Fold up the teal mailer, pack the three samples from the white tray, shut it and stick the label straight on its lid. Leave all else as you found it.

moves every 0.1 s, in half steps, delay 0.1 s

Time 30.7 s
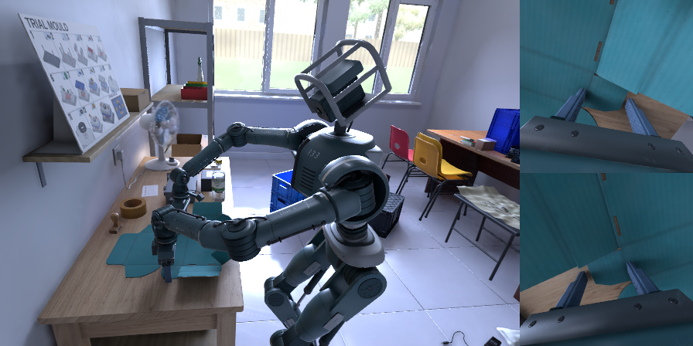C523 R429672519501600495500495400072e482583561 L437674450500600505519505402071e496604403

R500502486494498497500 L497500511
R500500492497498489500 L497498509504502490500
R500498492497496480500 L497494509505502480500
R500494492498496476500 L497490509506502476500
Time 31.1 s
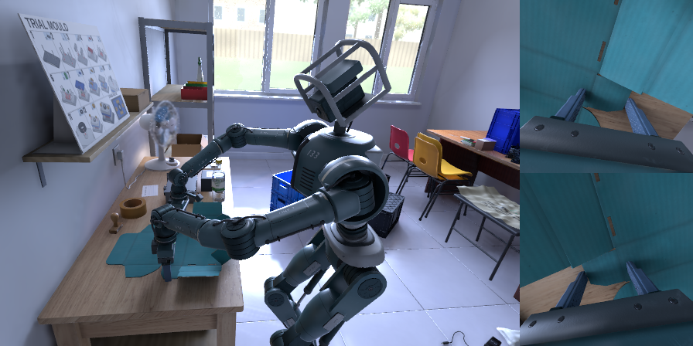C523 R429671517504600495500495400071e482584559 L436674451503600505519504402071e495603405

R500488492499498475500 L500488508506502476500
R501486490499498475500 L500484511505502474500
R504482487498496476500 L500480514508504477500
R507472484484488485500 L503470517518512487500
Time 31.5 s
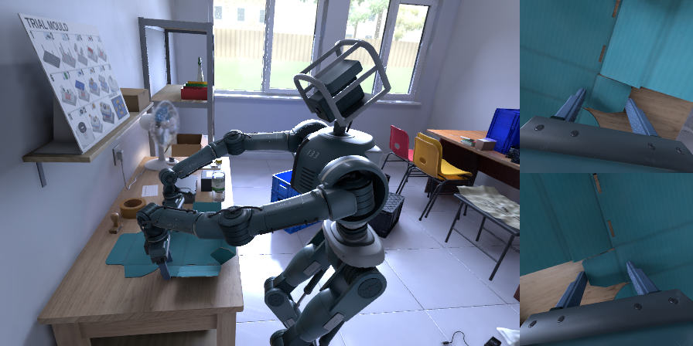C523 R429670516522598496501496400071e480589549 L436672451521598507519503402072e492602418

R506460479471484492495 L505462521528518499494
R506456473474488498500 L504456525527512504500
R505458466482494499485 L501458531517504502482
R505470463493498499500 L498470537506502500500
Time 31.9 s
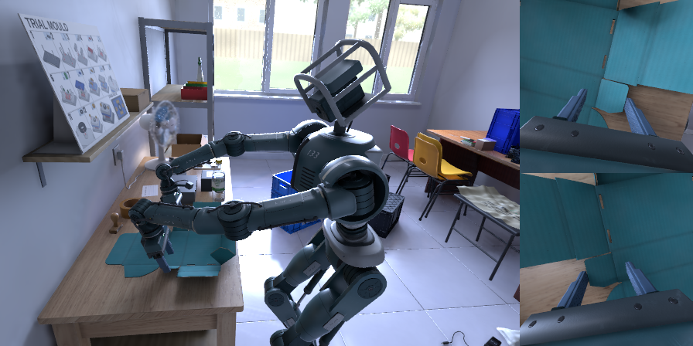C523 R430663514529595487509484402067e480589549 L437665454526595519510516402066e492600417

R505480463503500500484 L497480538497500500485
R505492460503500500500 L497492538
R503502462497500500488 L497500538503500500488
R503512462489500497500 L495510537511500500500
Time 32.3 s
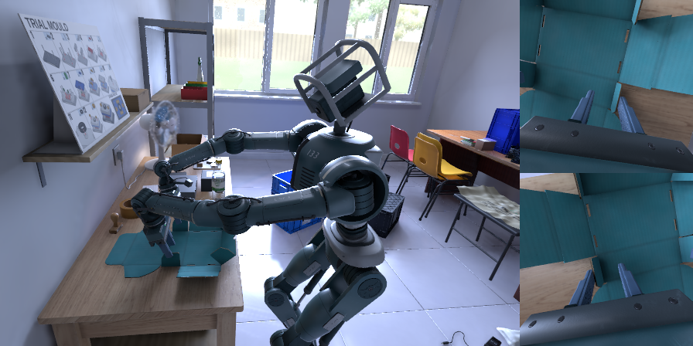C523 R431658506529595486510482402043e479586546 L436660461526595519510517402043e491598423

R503516465483500498496 L495516537516500501496
R505526466480500498500 L497526533518500504500
R503532470482502499500 L497532530518500504500
R502534474487500499500 L496534521513500501500
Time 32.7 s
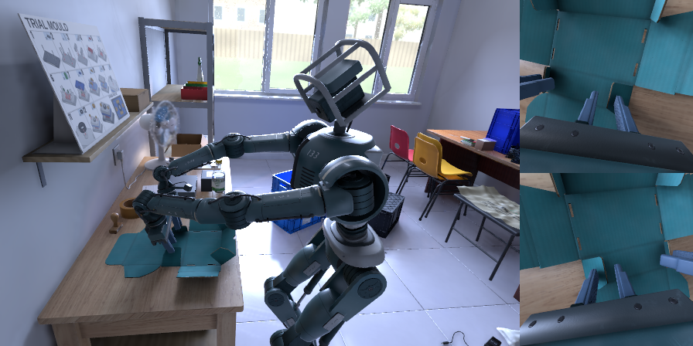C523 R431661499531592476510472404030e480591543 L435664469525593528509527404030e491599429

R500530483492500500500 L499532518508500500500e507496559
R501520490 L502518510e505496538
R500506500501500501500 L499502501499500501500e500498508
R500486508511500503500 L500486492489500500500
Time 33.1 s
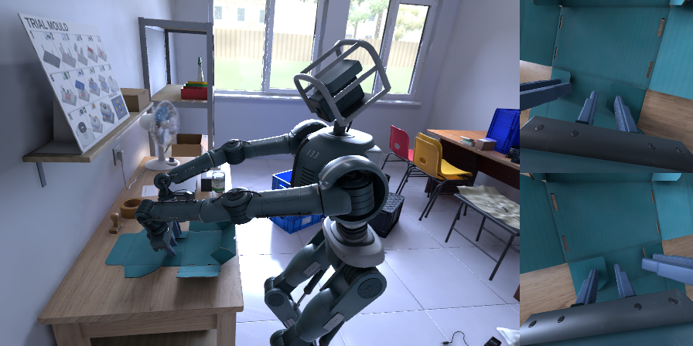C523 R432667495531590470509466407030e480596540 L435669473524590535509534406030e492600437

R498472520523502505500e495458514 L499472480476498502500
R495470537531502508500e493452513 L502472463468498502500
R496480548536500509494e495460509 L506482450465498502494
R494502558533500509500e497474509 L506502442466498501500
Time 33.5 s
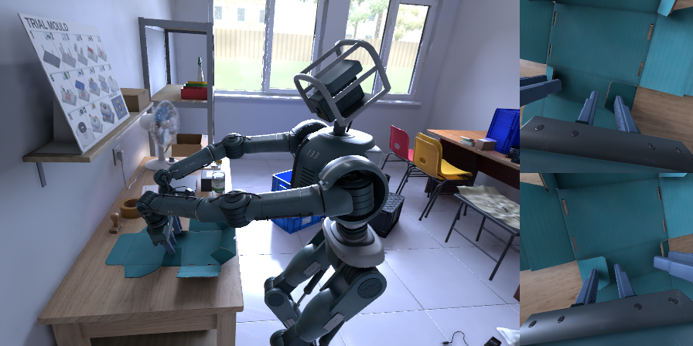C523 R431663499527595483509480403030e479589542 L435665469523595521510520402030e491598430

R493518562527500506500 L505518439472500501500
R495518543516500504500 L503516459483500500500
R498508517507500501500
R500500500
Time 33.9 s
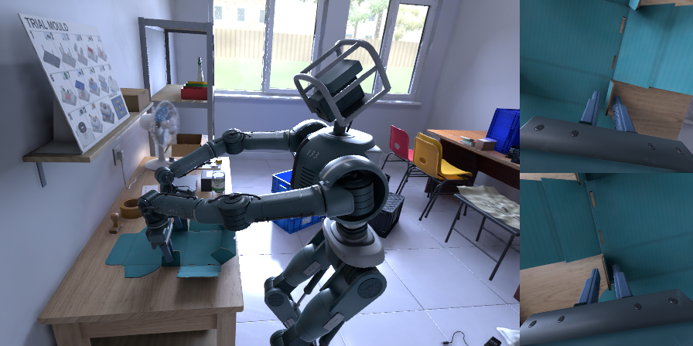C523 R430665510523597501510498400024e479586544 L436666458522597503510501400024e491598425

hold
hold
hold
hold
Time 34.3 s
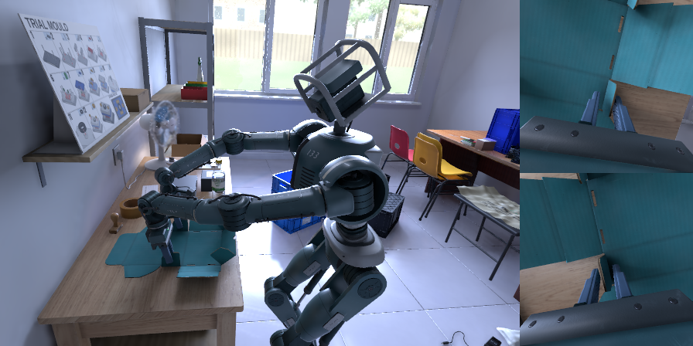C523 R430665510523597502510500400024e479586543 L436667458522597502510500401024e491598425

hold
R499500499
hold
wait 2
R499500499500500500497 L499502499500500500497
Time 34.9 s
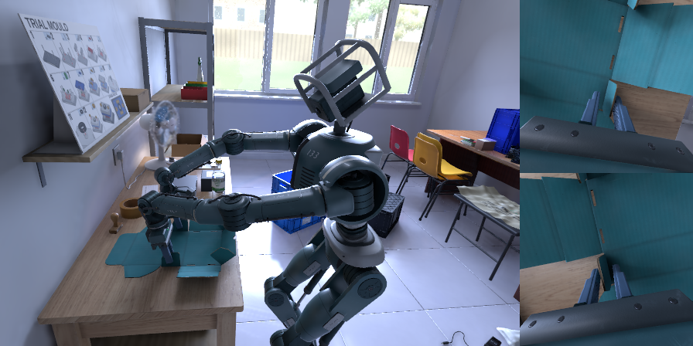C523 R430665510522597502510500400024e479586543 L436667458522597502510500401024e491598426

R497498497500500500497 L497502497
R499498499500500500497 L497502497500500500497
R500500500500500500497
L500500500500500500497
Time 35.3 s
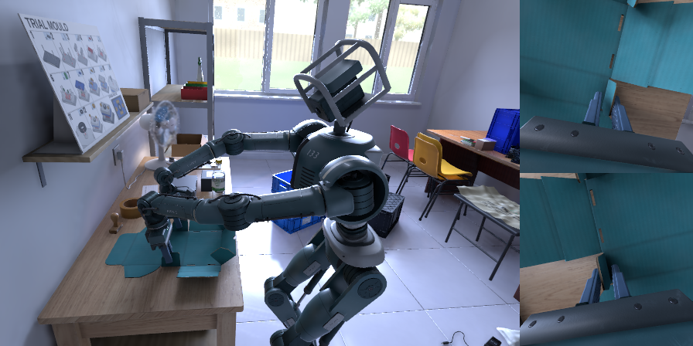C523 R430665510523597502510500400020e479586543 L436667457522597502510500401018e491598426

R500500500500500500497
L500500500500500500497
R500500500500500500497
L500500500500500500497
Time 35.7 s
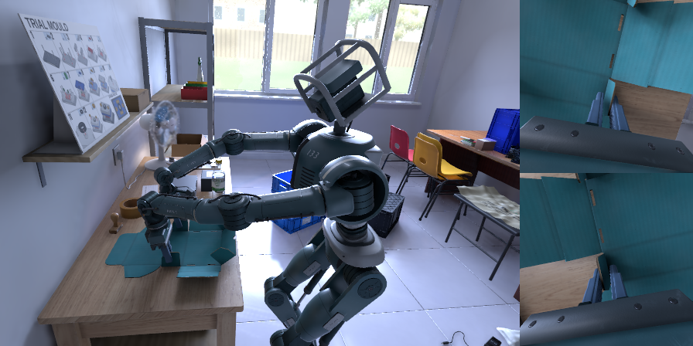C523 R430665510523597502510500400015e479586543 L436667457522597502510500400012e491598426

R500500500500500500497
L500500500500500500497
R500500500500500500497
hold
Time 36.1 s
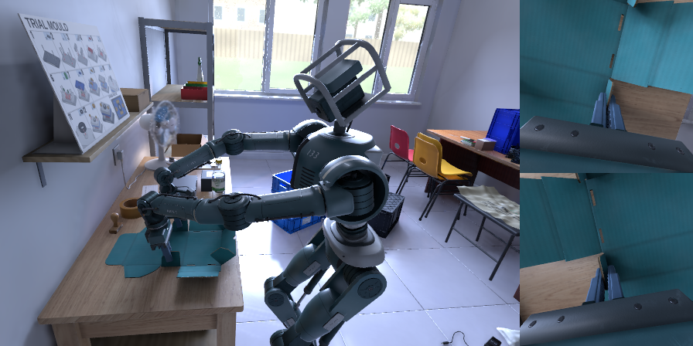C523 R430665510523597502510500400008e479586543 L436667457522597502510500400003e491598426

hold
hold
R501498501500500511500 L501498499497500511500
R504496501498500523500 L506496500496500521500
R509494503498500528500 L510496498498500528500
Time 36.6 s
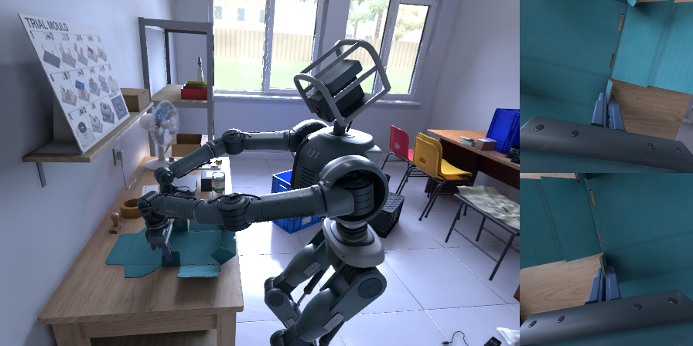C523 R430664510520598502510500400003e479585544 L436667457520598501510499400003e491598423

R511494503497500533500 L511496500497500533500
R513494501495500537500 L513496498495500537500e512490426
R514494502497500538500 L514498500494500538500
R514496502497500538500e517476549 L516500498495500540500
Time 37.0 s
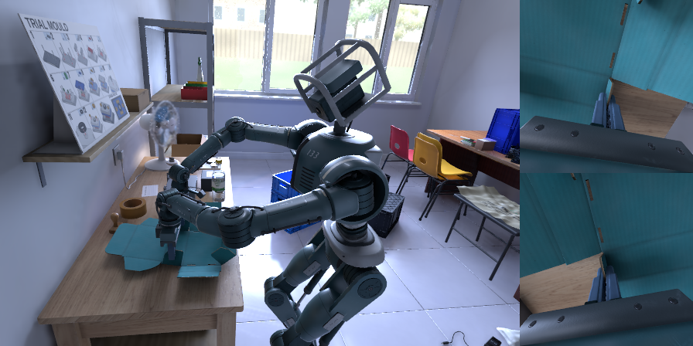C523 R432663510496600499510500400003e481575558 L438665458496600499510500400003e493598406

R514498502497500538500e518500553 L516502498497500538500
R514498502495500540500e517508546 L516502498497500538500
R516500501495500540500e517508541 L516504498494500538500
R516502501498500537500e515522536 L514506500495500537500
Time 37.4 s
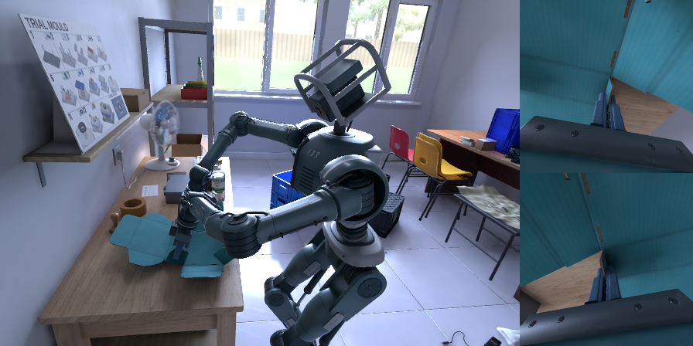C523 R435662510468595497510500400003e485573568 L441664458468595497510500400003e496597396

R517504502498500528500e512530528 L517508500495500528500
R518508501499500518500 L518512501496500518500
R518510501500500508500 L518512501
R520512502 L520514502501500501500
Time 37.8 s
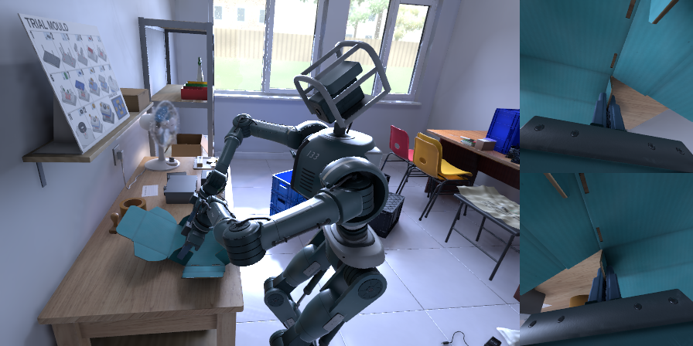C523 R438661510448585495510500400003e488577574 L444664458448585494509499400003e498599392

R520516502 L520516502501500499500
R521518504 L520520502
R521522504 L520522502
R520520502 L518520501
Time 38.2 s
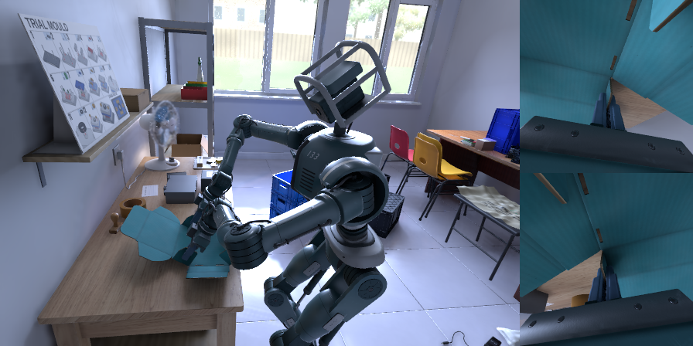C523 R442662511447584494510500400003e488578576 L448665458447584495509500400003e499600391

R518522504 L517520502
R517522502 L517522502
R518526504 L517524502e502506507
R517524502 L516522501
